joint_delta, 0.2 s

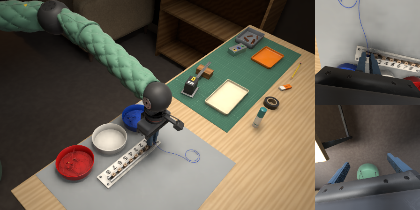R joints 99 39 -87 93 97 -98 54, 831 -179 151, 0 0 -100, 0 -100 0, 110. L joints 100 35 -111 47 106 -85 5, 1031 477 40, 0 0 -100, -8 -100 0, 12. Torso joints 466. Camera 1343 -24 819, -37 60 -71, 80 60 9

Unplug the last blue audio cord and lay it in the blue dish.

L499499500499500499500488
